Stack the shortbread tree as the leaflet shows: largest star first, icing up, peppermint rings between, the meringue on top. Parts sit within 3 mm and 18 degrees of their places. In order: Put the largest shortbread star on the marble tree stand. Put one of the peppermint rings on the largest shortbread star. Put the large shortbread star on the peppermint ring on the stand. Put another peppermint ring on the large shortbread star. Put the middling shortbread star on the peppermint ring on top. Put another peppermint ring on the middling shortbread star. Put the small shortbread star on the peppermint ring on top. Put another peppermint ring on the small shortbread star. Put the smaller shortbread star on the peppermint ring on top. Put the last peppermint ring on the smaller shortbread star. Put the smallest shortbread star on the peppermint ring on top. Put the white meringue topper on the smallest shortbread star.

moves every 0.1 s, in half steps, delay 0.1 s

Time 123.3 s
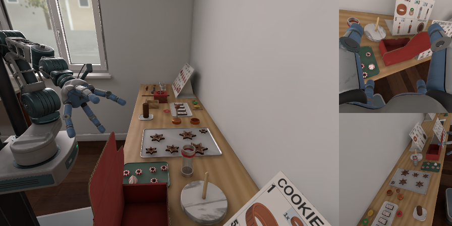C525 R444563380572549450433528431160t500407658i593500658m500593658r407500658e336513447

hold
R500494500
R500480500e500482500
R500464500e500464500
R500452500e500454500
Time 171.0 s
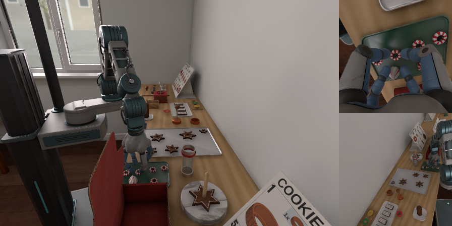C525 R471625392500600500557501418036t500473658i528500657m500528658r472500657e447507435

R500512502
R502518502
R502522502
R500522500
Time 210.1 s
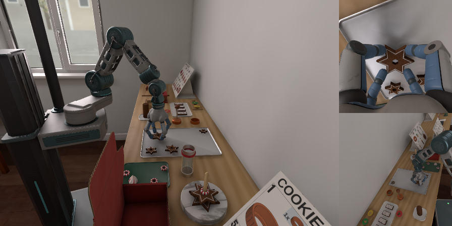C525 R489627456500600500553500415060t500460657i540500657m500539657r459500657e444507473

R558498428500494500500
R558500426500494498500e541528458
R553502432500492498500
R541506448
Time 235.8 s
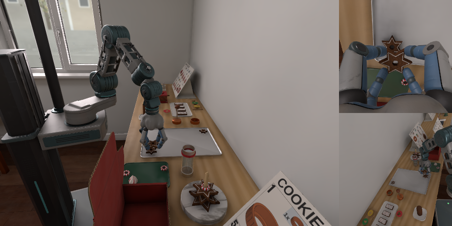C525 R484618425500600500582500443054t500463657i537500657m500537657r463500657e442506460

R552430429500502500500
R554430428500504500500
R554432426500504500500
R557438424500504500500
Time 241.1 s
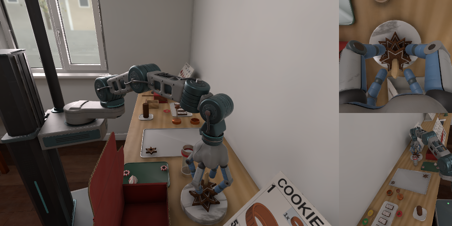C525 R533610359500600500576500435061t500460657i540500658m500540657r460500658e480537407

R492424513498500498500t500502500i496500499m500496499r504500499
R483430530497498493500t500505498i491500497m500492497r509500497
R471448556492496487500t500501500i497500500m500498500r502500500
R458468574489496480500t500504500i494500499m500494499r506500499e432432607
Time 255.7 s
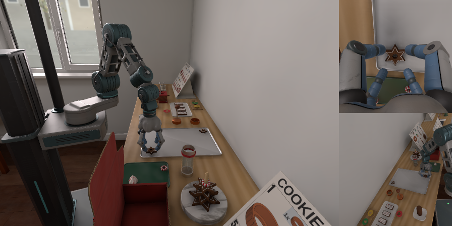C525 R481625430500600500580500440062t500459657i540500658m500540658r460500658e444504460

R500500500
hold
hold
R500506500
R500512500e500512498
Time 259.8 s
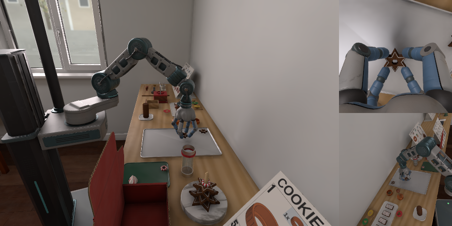C525 R525626460499600500589501455044t500469657i532500657m500532657r468500657e468519471

R573500550500492498500
R575500548500492498500
R574502546500492498500
R566502545500492498500
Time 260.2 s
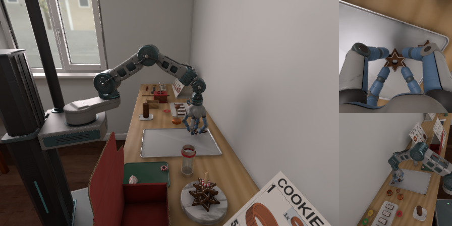C525 R541626470499600500592501460044t500469657i532500657m500532657r468500657e478527475

R551506536
R535510524500496498500
R518512511
R508510503i497499500r502499500
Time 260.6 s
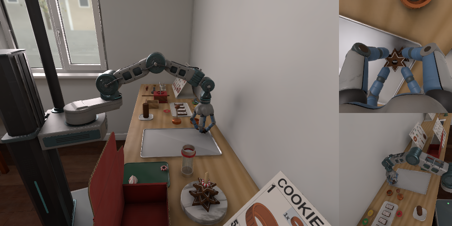C525 R552627478499600499593500464044t500469657i532500657m500532657r468500657e486535476

Rt500501500i499500500m500499500r501500500
Rt500499500i501500500m500501500r499500500
Rt500497500i502500500m500503500r498500500
Rm500502500
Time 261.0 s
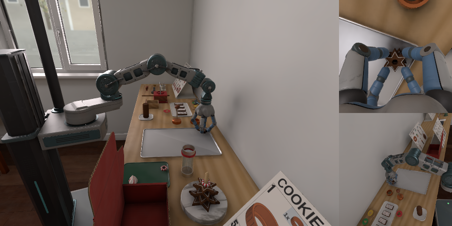C525 R553629478500600500593500464045t500468657i532500657m500532657r468500657e486536476

hold
hold
R500504500
R500508500t500504501i494500500m500495500r505500500
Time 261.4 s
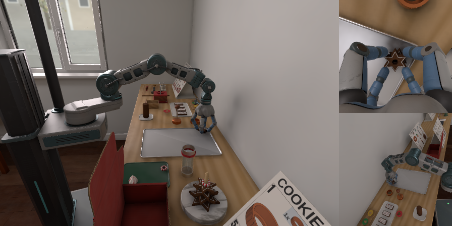C525 R553629478500600500593500464049t500466657i534500657m500534657r466500657e486536476

Rt500510501i490500500m500490500r510500500
Rt500500501i499500500m500499500r501500500
Rt500500498i496500498m500497498r503500498
hold
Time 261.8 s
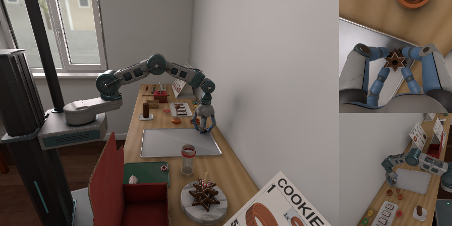C525 R553629478500600500593500464047t500467658i533500658m500533658r467500658e486536476

Ri496500498
hold
hold
R500494500m500496499r504500499
R498486498t500502500i495500498m500495499
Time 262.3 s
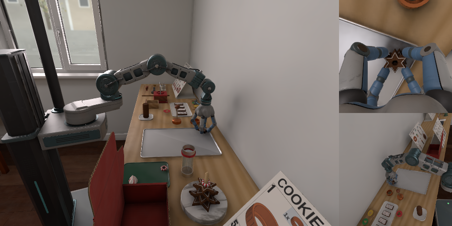C525 R553629478500600500593500464047t500467656i532500657m500533657r467500657e486537476

R497472491500502500500
R495462479
R493458456500504500500
R490460434500506500500
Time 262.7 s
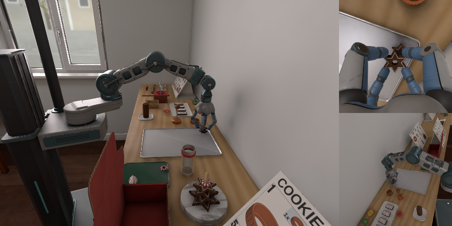C525 R553623475500600500593500463046t500467657i532500657m500533657r467500657e485533475

R488462413500506502500e486478461
R485464402500508502500
R484466400500508500500
R484466398500508500500
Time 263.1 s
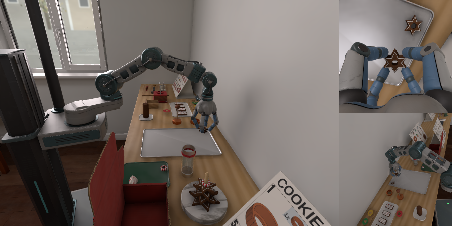C525 R550615457500600500591500458046t500467657i532500657m500533657r467500657e482528468

R484466398500508500500
R484466400500508502500
R484466398500508502500
R486466398500508500500
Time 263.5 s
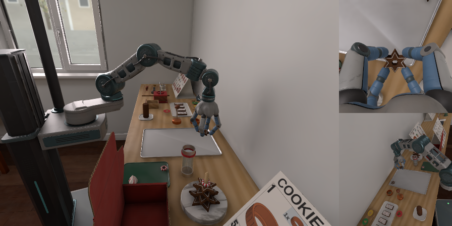C525 R546608436500600500588500453046t500467657i532500657m500533657r467500657e480523457

R484468398500508500500
R484466400500510500500
R484466398500510500500
R484466398500508502500
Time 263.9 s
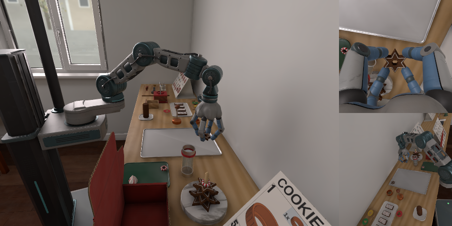C525 R542601414500600500585500447046t500467657i532500657m500533657r467500657e478521445

R484468398500508502500e501510443
R484472398500508500500e501516441
R484480398500508500500e500514437
R482486396500508500500e501514431
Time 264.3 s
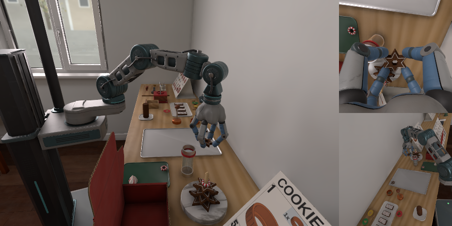C525 R539595393500600500582500443046t500467657i532500657m500533657r467500657e478523433

R485494394500508500500
R484500396500508500500
R485504402498508500500
R486504413498508500500
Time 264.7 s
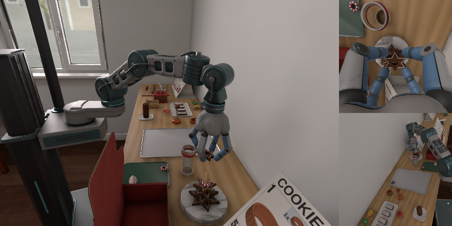C525 R535594371500600500578501438046t500467657i532500657m500533657r467500657e478527417

R490502438
R494502459500504498500
R497502481
hold
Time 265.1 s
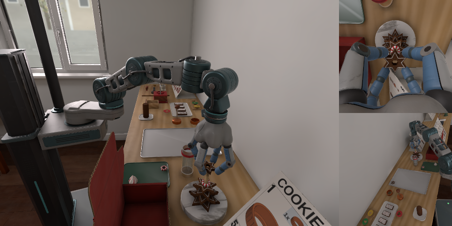C525 R533594359500600500576500435046t500467657i532500657m500533657r467500657e478531407

hold
hold
hold
R502504502498500500500
R502512502496498499500
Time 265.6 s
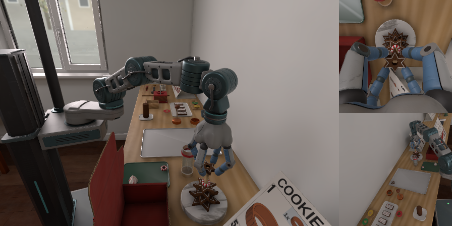C525 R533594359500600500576500435046t500467657i532500657m500533657r467500657e478531406

R502518502496498499500
R500522500496500499500
R502528502
R502534502
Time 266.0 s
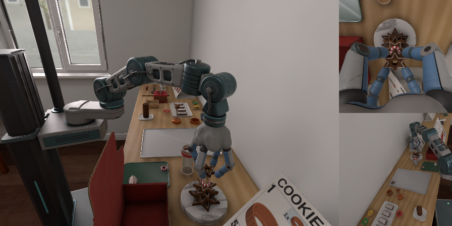C525 R533598359501600498576498436046t500467657i532500657m500533657r467500657e479531408

R500538500
R500538500
R500528500
R500518500
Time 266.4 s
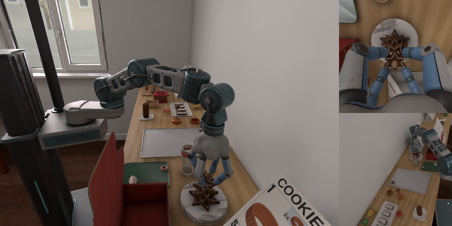C525 R533605359501600497576498435046t500467657i532500657m500532657r467500657e479534409

hold
hold
hold
hold
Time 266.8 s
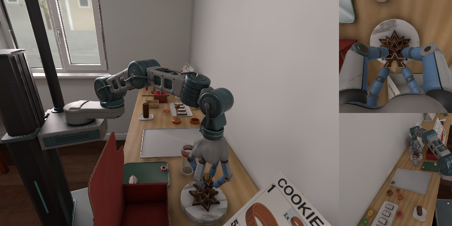C525 R533608359501600497576498435046t500467657i532500657m500532657r467500657e479534409

Ri497500499m500496498r503500499
Rt500501500i499500500m500499500r501500500
Rt500499500i501500500m500501500r499500500
Rt500497500i503500500m500503500r497500500
Rt500496500i504500500m500504500r496500500
Ri503500500m500503500
Ri503500500m500503500
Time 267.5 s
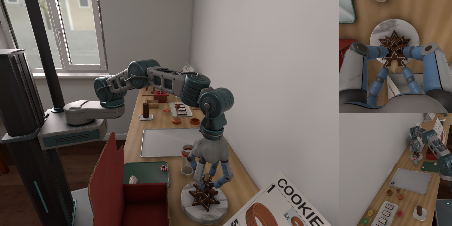C525 R533608359501600497576498435052t500464657i535500657m500535657r465500657e479534409

Rt500499500r498500500
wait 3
R500488500
R498474502
R495454503498500500500
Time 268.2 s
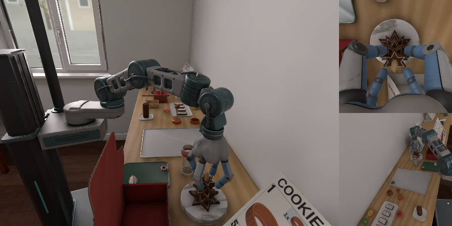C525 R533607359501600497576498435057t500462657i538500657m500538657r462500657e479534409

R491440507498502498500t500505500i495500500m500494500r505500500e487478518
R478440523495504491500t500501500i498500500m500498500r502500500e469458544
R461454538492506485500t500504499i493500498m500493498r507500498
R444474558489508478500t500504500i496500500m500495500r504500500
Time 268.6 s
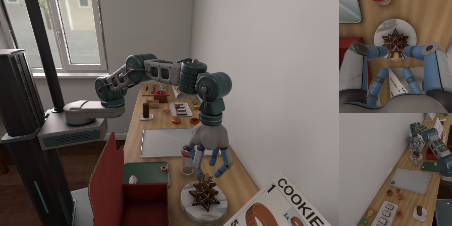C525 R531596361504600495575494434051t500465657i535500657m500535657r464500657e476528413

R430492568488510474500
R421504574489512470500t500503501i498500501m500497501r502500501
R417506576489514468500t500504501i497500501m500497501r504500501
R417514576493514470500t500501500i498500500m500498500r502500500
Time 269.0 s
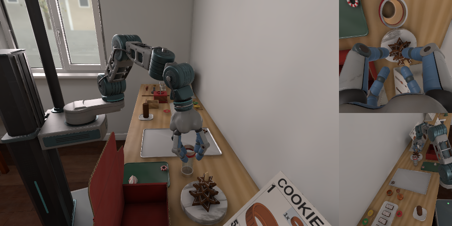C525 R519593374522597486568474431042t500469657i531500657m500530657r468500657e457513435

R419522574494512473500t500505498i492500497m500492497r508500497
R428540568498510477500t500501500i498500500m500499500r501500500
R436556561503508484500i500500501
R445574550505508493500
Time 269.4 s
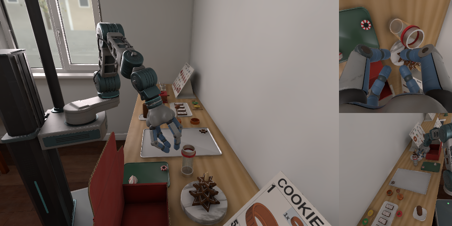C525 R503598390540589478554458427033t500473657i526500656m500525656r474500656e438504452

R455582543506508499500
R466576535507506505500m500501500e502520488
R478562525510504514500e512522488
R494546511513502522500
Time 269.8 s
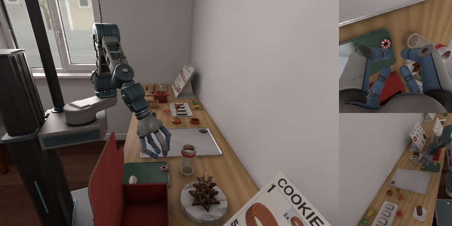C525 R493613399541589479549459423036t500472658i528500658m500527657r472500657e435505453

R510532500516500529500
R519524493517500533500
R520518491515500535500
R520516491513500532500
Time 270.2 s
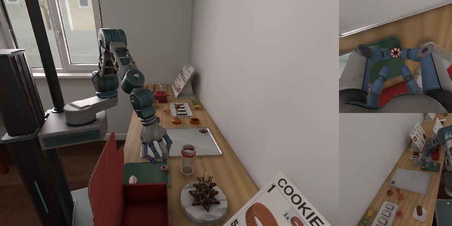C525 R494622400523597489555478419037t500472658i528500658m500528657r472500657e443510448

R518514491514500529500
R513510492511500522500
R509508495506500513500
R504504499503500507500
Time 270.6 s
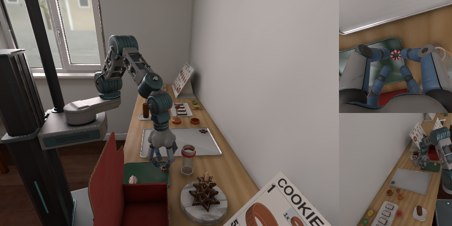C525 R497625399503600499557497418037t500472658i528500658m500528657r472500657e455516442

hold
hold
R500500500
hold
R498502500
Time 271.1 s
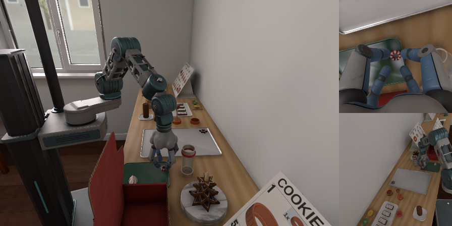C525 R497625399500600500557500418037t500472658i528500658m500528657r472500657e457517441

R493506503
R491510505
R489516504
R489520504
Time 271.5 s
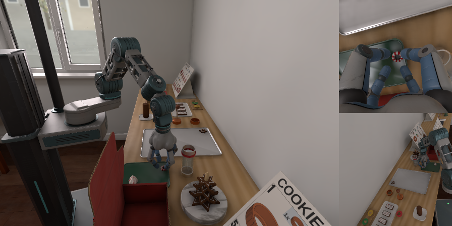C525 R496627399500600500557500418037t500472658i528500658m500528657r472500657e457517441

R493522503
R498518502
R500512500
R494508499
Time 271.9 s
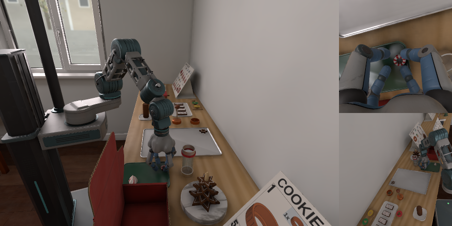C525 R495630400500600500557500418037t500472658i527500657m500528657r472500657e457518440

R482508499
R478506498
hold
R500500498
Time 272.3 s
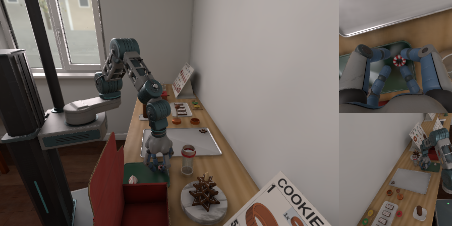C525 R492631400500600500557500418036t500472658i528500658m500528657r472500657e456518440

R512500498
R517502497
hold
R504504499
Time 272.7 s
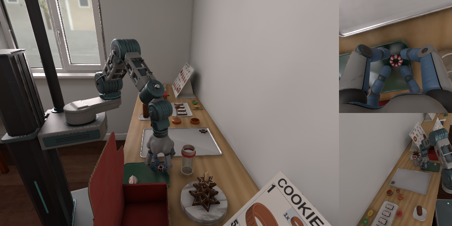C525 R494631399500600500557500418036t500472658i527500657m500528657r472500657e457519439

Ri501500500
Rt500505500i495500500m500495500r505500500
hold
Rt500505500i495500500r505500500
Rt500501500i499500500m500499500r501500500
